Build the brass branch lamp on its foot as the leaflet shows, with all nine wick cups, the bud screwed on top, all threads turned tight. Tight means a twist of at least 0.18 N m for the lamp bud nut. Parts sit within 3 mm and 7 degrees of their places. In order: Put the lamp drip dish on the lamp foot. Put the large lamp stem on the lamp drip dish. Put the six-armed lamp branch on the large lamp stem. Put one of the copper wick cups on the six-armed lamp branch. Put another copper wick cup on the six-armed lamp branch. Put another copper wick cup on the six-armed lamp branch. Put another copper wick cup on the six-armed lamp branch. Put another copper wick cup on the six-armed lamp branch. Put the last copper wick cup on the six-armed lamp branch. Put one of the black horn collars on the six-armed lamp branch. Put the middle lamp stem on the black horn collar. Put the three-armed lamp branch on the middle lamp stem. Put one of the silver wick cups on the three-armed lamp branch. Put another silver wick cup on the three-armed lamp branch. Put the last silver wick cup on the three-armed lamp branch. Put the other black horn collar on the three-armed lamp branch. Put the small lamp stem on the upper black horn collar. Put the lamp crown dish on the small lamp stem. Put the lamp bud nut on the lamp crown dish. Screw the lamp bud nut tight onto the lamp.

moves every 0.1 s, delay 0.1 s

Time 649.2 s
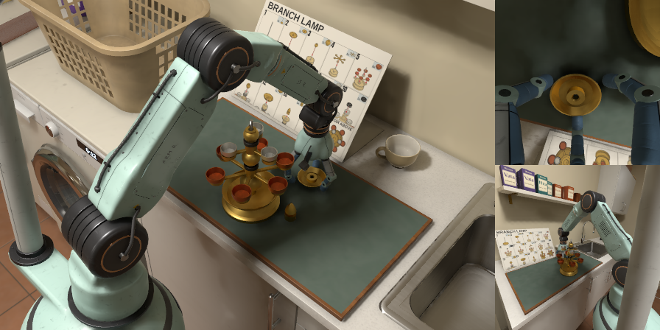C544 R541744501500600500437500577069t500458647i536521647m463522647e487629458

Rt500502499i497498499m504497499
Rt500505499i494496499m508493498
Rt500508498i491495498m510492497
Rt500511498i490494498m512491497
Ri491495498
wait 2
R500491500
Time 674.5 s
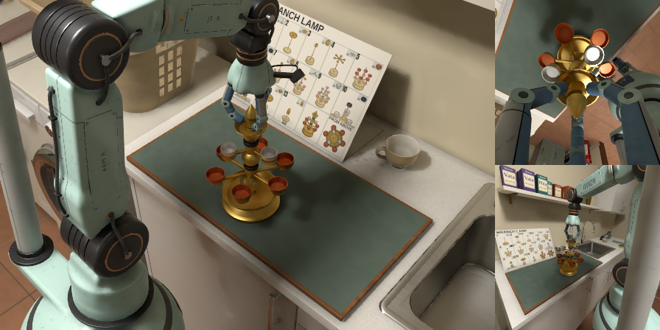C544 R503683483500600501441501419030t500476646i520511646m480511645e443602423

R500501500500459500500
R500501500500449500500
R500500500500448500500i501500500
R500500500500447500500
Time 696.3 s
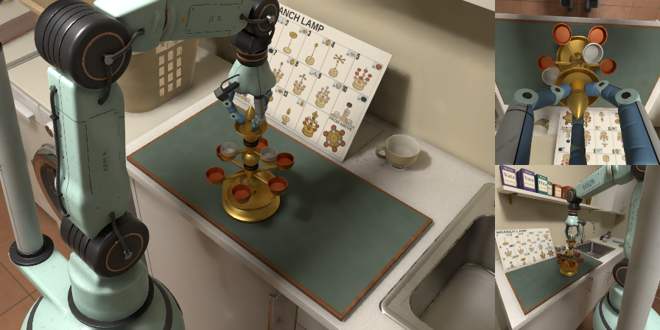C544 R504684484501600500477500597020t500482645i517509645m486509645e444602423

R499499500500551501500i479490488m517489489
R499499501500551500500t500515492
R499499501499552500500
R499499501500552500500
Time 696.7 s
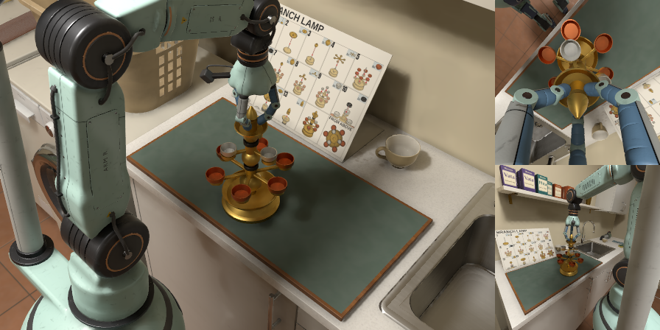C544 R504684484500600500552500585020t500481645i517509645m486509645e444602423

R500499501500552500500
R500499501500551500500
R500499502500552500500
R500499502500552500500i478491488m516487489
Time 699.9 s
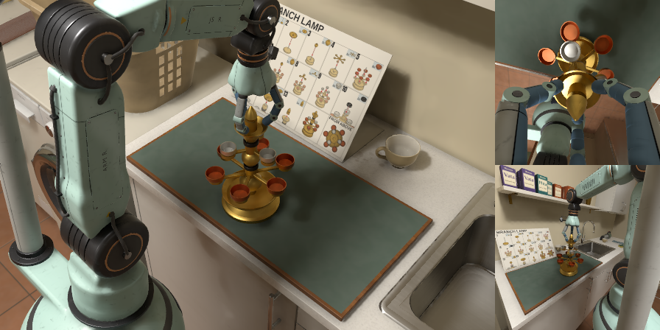C544 R504684484500600500553500415044t500470646i526516646m474515646e444602423

R499473500500501500500
R500462500
R500460500
R500468500
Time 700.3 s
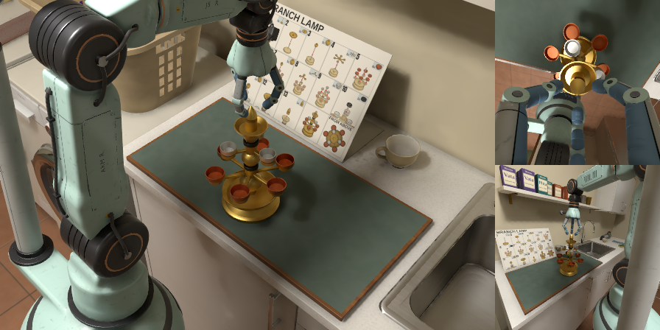C544 R504671484500600501552500414044t500470646i526516646m474515646e442601422

R500480500
R500492500
R501498501
hold
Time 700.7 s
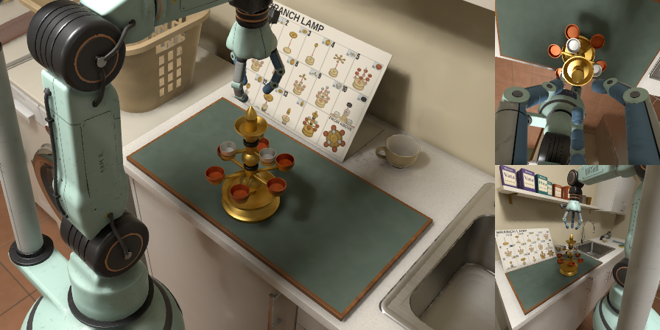C544 R503663484500600500552500414044t500470646i526516646m474515646e442601421

R500500500
hold
hold
R500501500
hold
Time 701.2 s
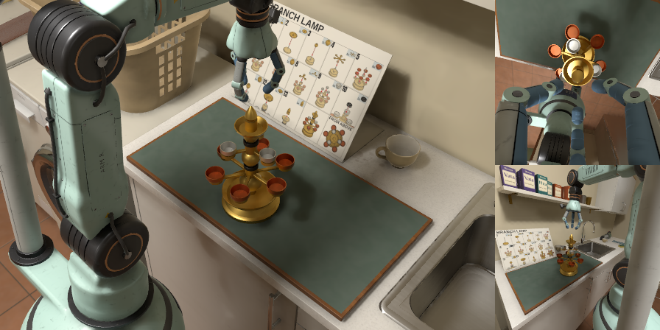C544 R503663484500600500552500414044t500470646i526516646m474515646e442601422

hold
hold
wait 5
R501501500t500498500i502500500m498501500
R508507499501502501500t500496500i503501500m497502500
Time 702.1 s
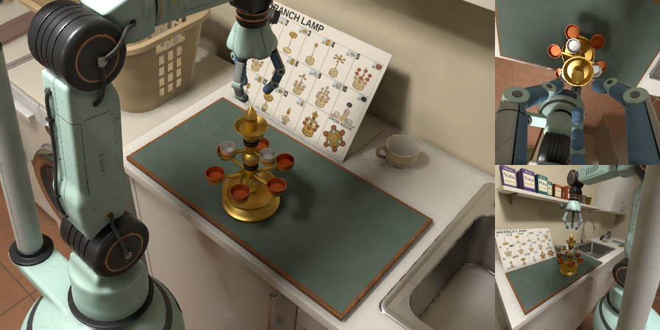C544 R504664484500600500552500414045t500470646i526516646m474516646e442601422

R518514498503505503500
R528523498504508504500i502501500
R536530498504510505500
R539534497505511506500
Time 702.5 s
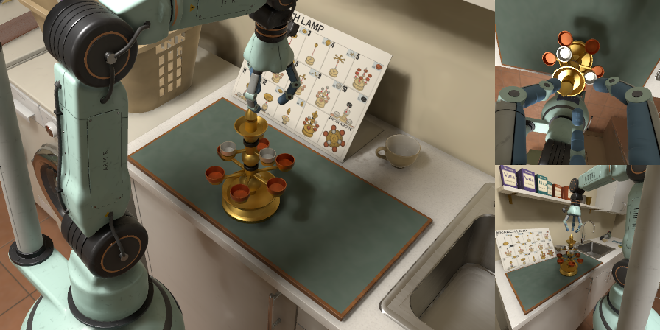C544 R513671483495600505544507410051t500466646i529517646m471517646e446602425

R537535494505511506500
R529539489505511506500
R518543484504511506500
R504544479504512507500
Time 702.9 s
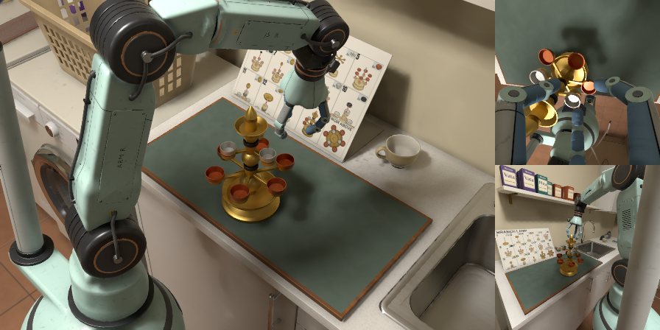C544 R527688480486598514527517405051t500466646i529517646m471517646e459605432

R492542476504511507500
R485540473503511507500
R483537475503510507500
R485532484502507505500
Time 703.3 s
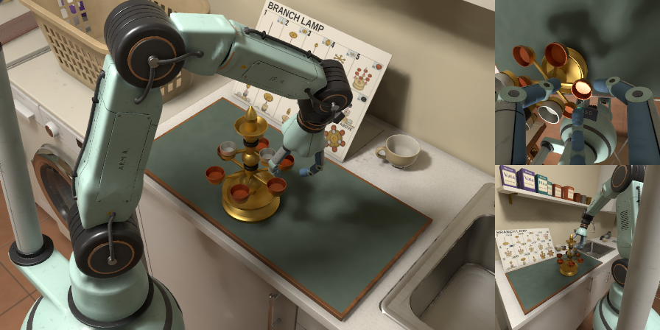C544 R522708468477595524506526404051t500466646i529517646m471517646e464606430

R490526494
R493522501
R494520504
R495516504
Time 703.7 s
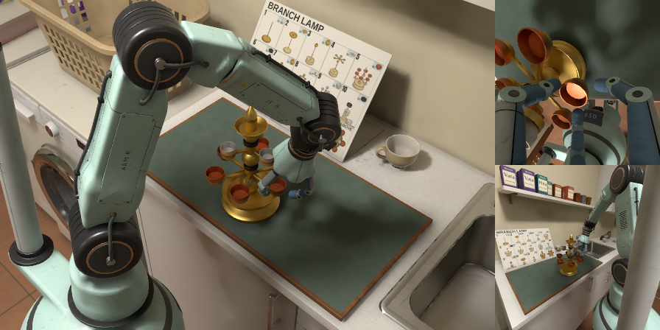C544 R519718467476594525503526404051t500466646i529517646m471517646e466607431

R497512504
R500507503500498500500
R503502503500495500500
R504499504500494500500
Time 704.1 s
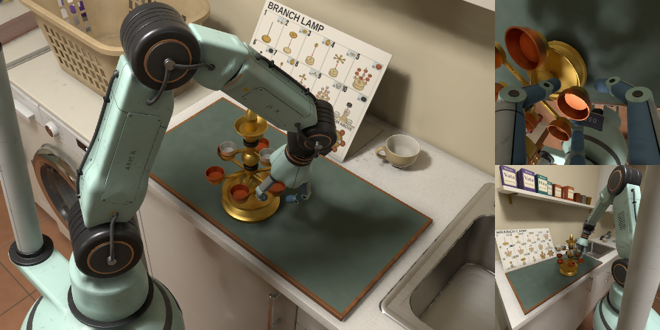C544 R518722469476594524506526404051t500466646i529517646m471517646e468608432

R503499504500494500500
R503500504500494500500
R503500504500493500500
R503500504500493500500
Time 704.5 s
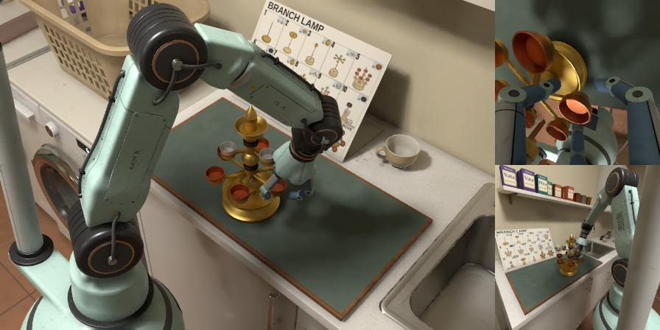C544 R519722470473594521516526405052t500466646i529517646m471517646e471610434

R503500503500494500500
R502500502
Rm501499500
Rm502498500
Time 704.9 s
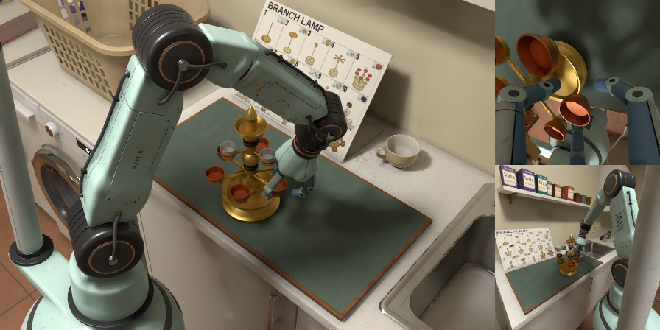C544 R520722471472594519521526406053t500466646i529517646m468518647e472611435

Rm503498500
hold
Rm504498500
R501500501500499500500
R501500502500498500500m504498499
R502501503500497500500m505497499
R502500503500497500500
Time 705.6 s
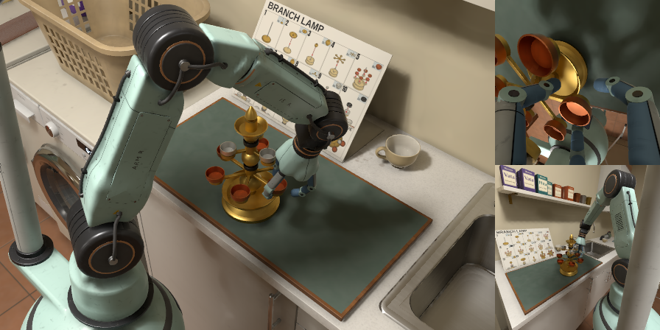C544 R520722471472594519523526406053t500466646i529517646m468518647e473611435

R502500502500498500500
Rm507496498
hold
Rm508496498
Rm509496498
R501500502500499500500
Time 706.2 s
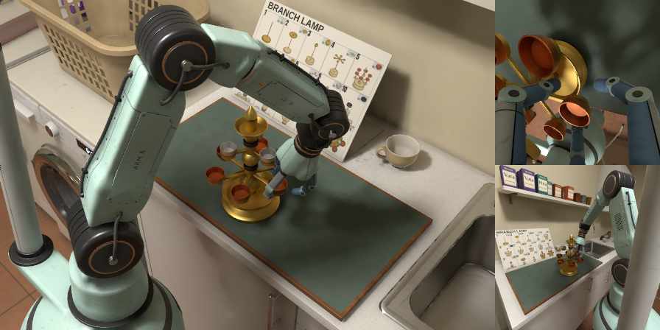C544 R520722472471594518525526407053t500466646i529517646m468518647e474611436

R502500502500498500500m509496497
R502500503500498499500m510495497
R502500503501498499500
R502500502501498500500m511495497
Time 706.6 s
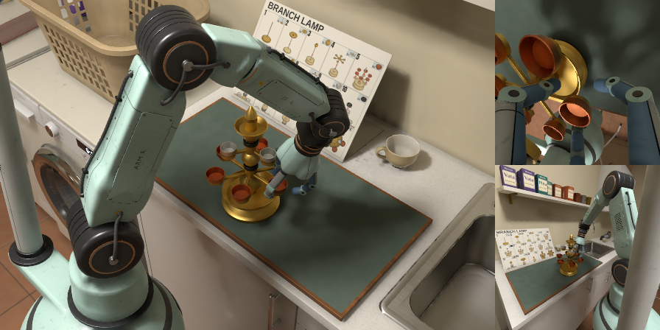C544 R521722472471594517528526407054t500466646i529517646m468519647e474611436

Rm512494497
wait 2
R502500502m513493496
R502500503500499500500m514493496
hold
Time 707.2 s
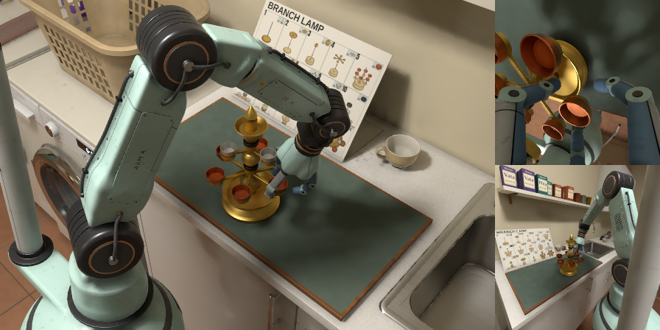C544 R521722472470594517529526408054t500466646i529517646m468518647e474611436

R503500502500499500500m514493496
R503500502
Rm514492496
hold
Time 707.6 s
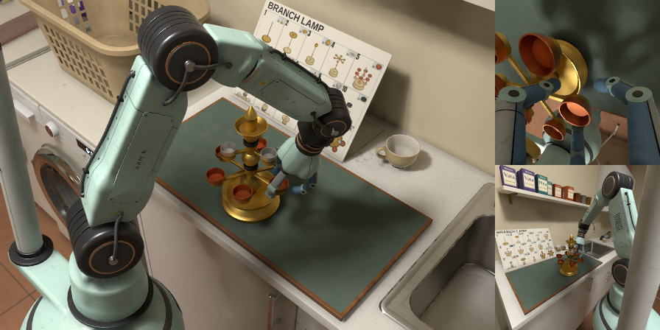C544 R521722473470594517530526408053t500466646i529517646m469518647e474612436

hold
R499500498500507499500
R496500494500513499500
R495498492500514500500m512493496
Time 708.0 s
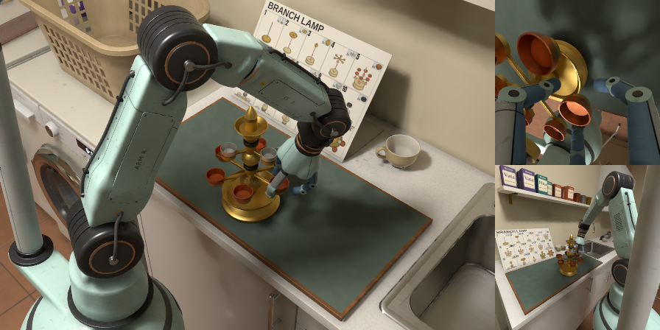C544 R521722472471594518527526407051t500466646i529517646m472517646e474611436

R497494492500512500500m508494497
R502486492500508500500m504496498
R505479493m501498499
R506478495m498501500
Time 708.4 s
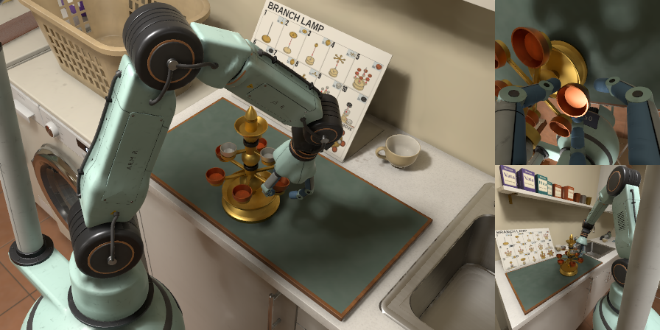C544 R520719469475594523511526404044t500466646i529517646m481511644e469608432

R505482496m493504502
R503490498m491505503
hold
Rm495503501
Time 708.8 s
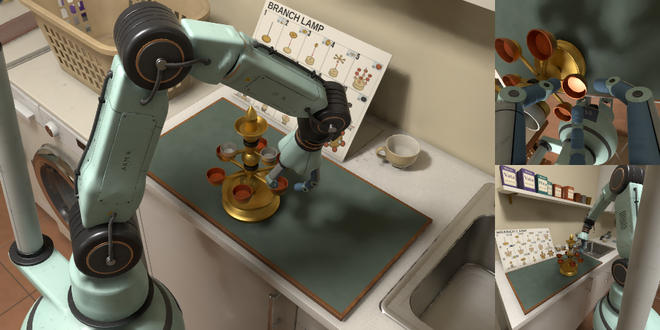C544 R522712467475594523510526404048t500466646i529517646m476514645e466607431

hold
hold
hold
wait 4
R504491496500497498500t500504500i496498500m504498500
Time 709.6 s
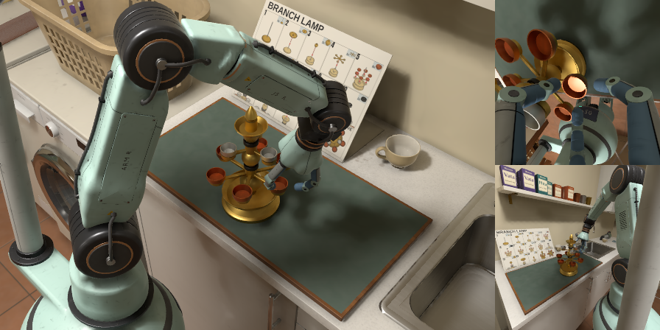C544 R522712467475594523510526404051t500466646i529517646m471517646e466607431

R509480493499494496500
R509466494498492495500t500504500i496498500
R505456499498490493500t500501500i499499500m501500500
R498452508498488492500t500505499i493496498m507496498
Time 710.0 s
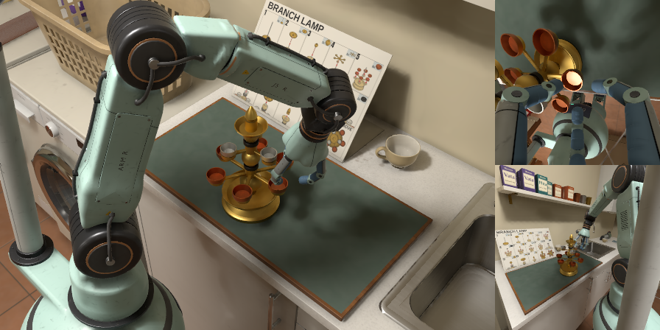C544 R525700465479596519521523405043t500470646i525515646m474515646e460605429

R491453517497488493500t500502500i499499500m501499500
R486455523497488493500t500506498i492495497m508495497
R484456525497488493500t500499501i501501501m498501501
R482458525496488494500t500499501i502501501
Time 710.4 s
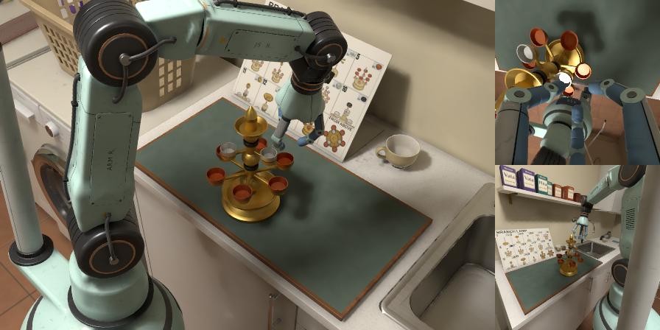C544 R522682471486598512538517409036t500473646i522513645m478513645e452603427

R480460525496487494500
R475471523496487494500m498501501
R470486519496488495500
R472508510497490496500
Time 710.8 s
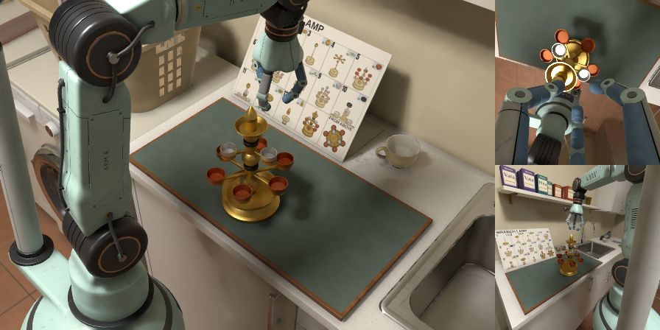C544 R513666481495600504556506417039t500472647i523514646m476514646e447602425

R479525501498492497500
R489528498499496498500
R497524499
R500522500
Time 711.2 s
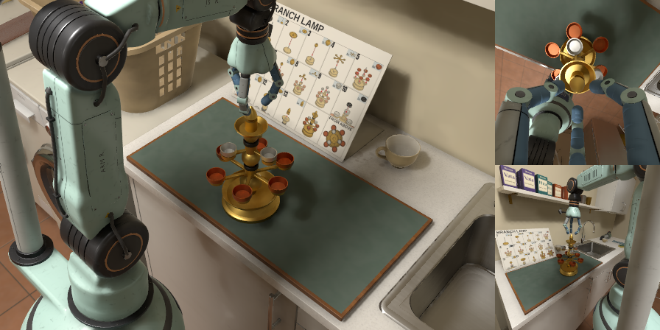C544 R503674483501600500565500424039t500472647i524514646m476514646e442601422

R500522500
R500518500
R500513500
R500507500
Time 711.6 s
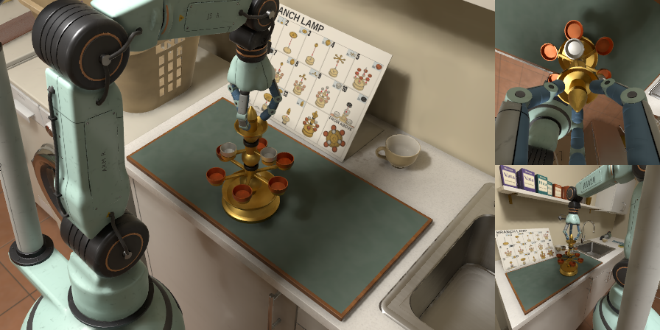C544 R503682484500600500565500424039t500472647i524514646m476514646e443602423

hold
hold
Rt500506500i495497500m505497500
Rt500512500i490494500m510494500
Rt500512500i490494500m510494500
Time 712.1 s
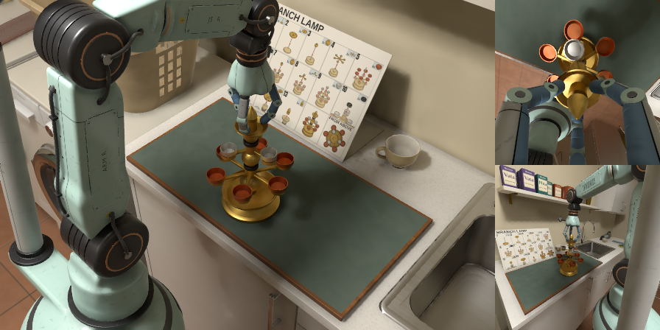C544 R503684484500600500565500424035t500475647i522513647m477513647e444602423

Rt500502499i498499499m503499499
Rt500507496i491495495m509495495
Rt500514492i482490489m518490489
Ri483490491m516490491
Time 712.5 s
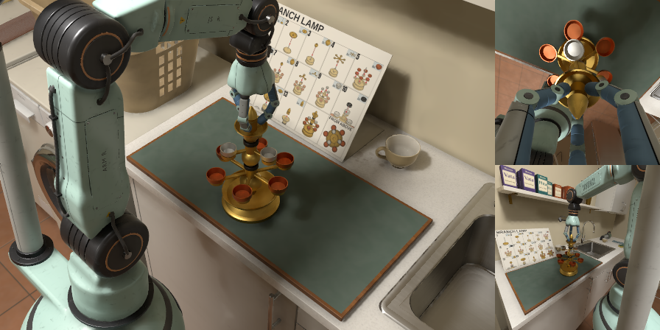C544 R503684484500600500565500424023t500480646i517510646m483510646e444602423

Rt500512495i485491492m515491492
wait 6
R500499500500507500500
R500499500500513500500
R500499500500516500500
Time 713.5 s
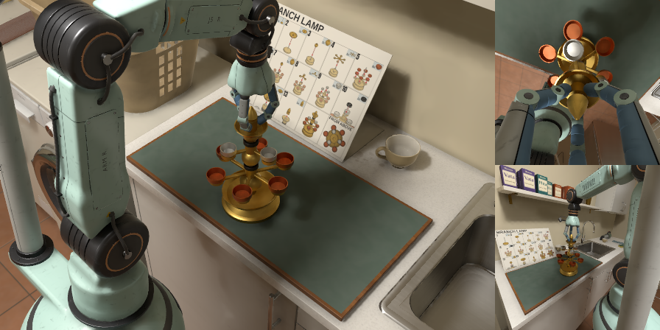C544 R503684484500600500560500420021t500482646i516508646m484510646e444602423

R500499500500516500500t500513494i483492491m514489491
R500499500500516500500t500515493i480492489m516487490
R500499500499516500500t500516492i477492487m518485488
R501499500499516500500t500517491i475493486m518484487
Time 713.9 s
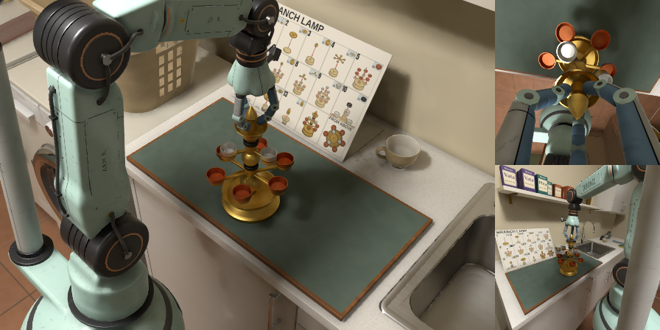C544 R503684484500600500541500409020t500482646i518506646m485511645e443602423

R501499500500515500500i474494486
R501499500500512500500i474495486m516482488
R500500500500498500500i473496486
Ri472497486m515480488
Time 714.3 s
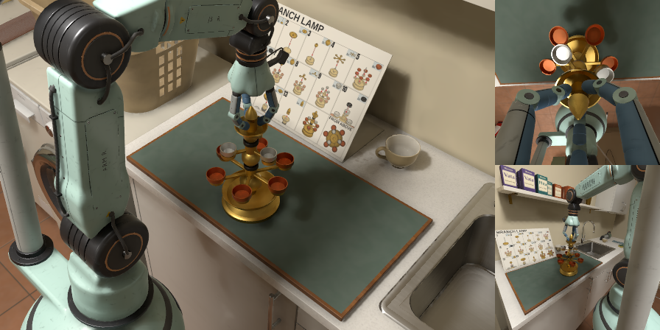C544 R503684484500600500522500402020t500483646i519504646m487512645e444602423

hold
hold
Ri472497485m515480487
Rt500513494i477496489m514486490
Rt500505498i491499497m505494497
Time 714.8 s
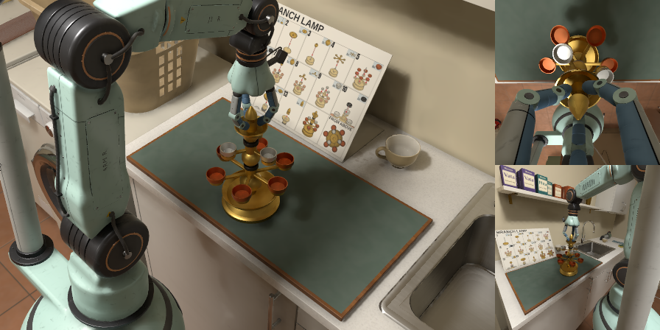C544 R503684484500600500528500404020t500483645i518505646m486511645e444602423

Rt500499500i501500500m500501500
Rt500497500i502502500m498502500
Rt500495500i504503500m496502500
Rt500489500i508508500m489504500
Ri507509501
Ri504507501m492502501
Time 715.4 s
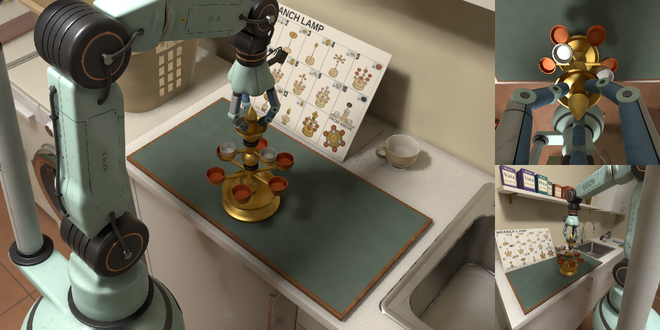C544 R503684484500600500527500404031t500477646i523508646m482513646e444602423

Rt500497501
hold
R500499500
R500490500
R501478500
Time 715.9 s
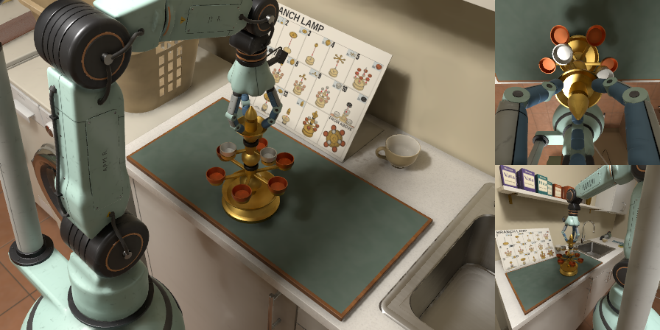C544 R503683484500600500527500404045t500469647i527515647m474516646e443602423

R500466500
R500459500
R500464500
R500474500
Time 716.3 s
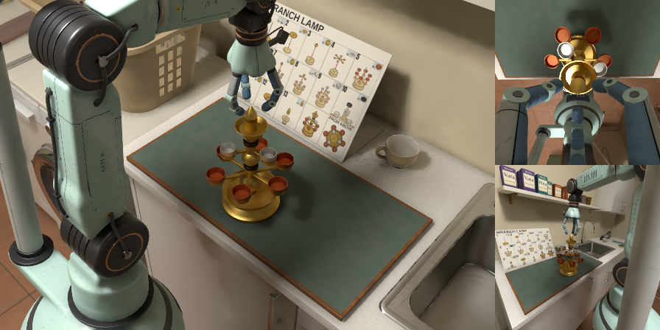C544 R503670484500600500527500404045t500469647i527515647m474516646e442601422

R500487500
hold
hold
hold
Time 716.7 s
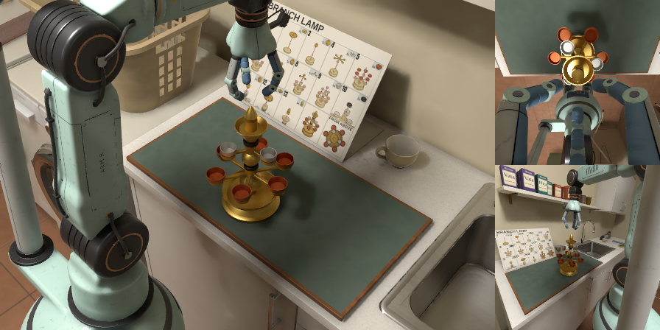C544 R503663484500600500527500404045t500469647i527515647m474516646e442601421

hold
hold
R501501500
hold
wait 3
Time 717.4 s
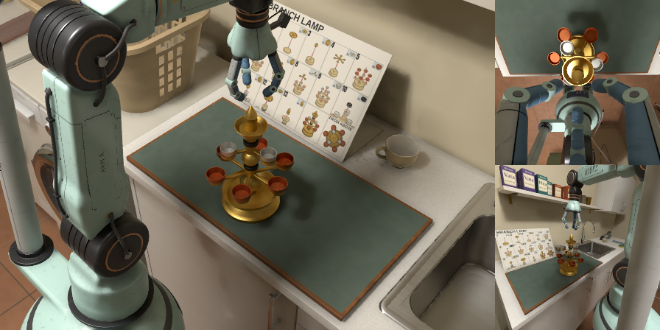C544 R503664484500600500527500404045t500469647i527515647m474516646e442601422

hold
hold
hold
hold
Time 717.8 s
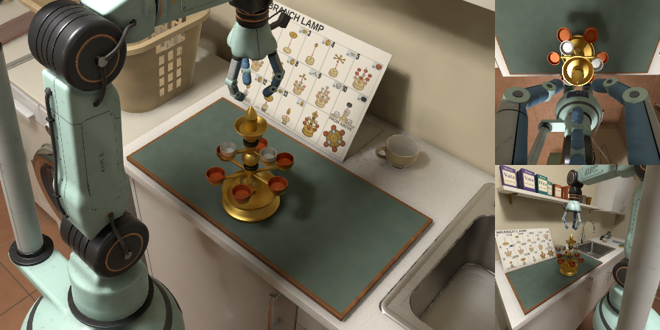C544 R503664484500600500527500404045t500469647i527515647m474516646e442601422

hold
hold
hold
hold
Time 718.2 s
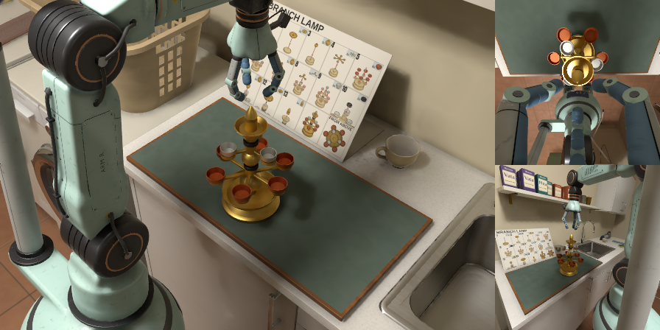C544 R503664484500600500527500404045t500469647i527515647m474516646e442601422

done
